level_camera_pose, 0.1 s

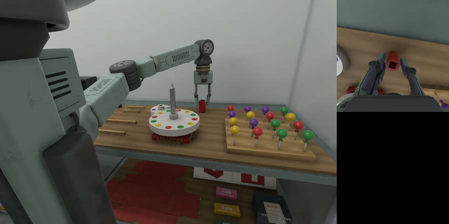R 150 268 774, 0 100 0, 99 0 -13, 39. Base. Camera 335, -2 38 93, 100 6 0
R538567444500600500599500487039 B500500500

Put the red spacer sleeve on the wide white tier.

R538567444500600500599500487020
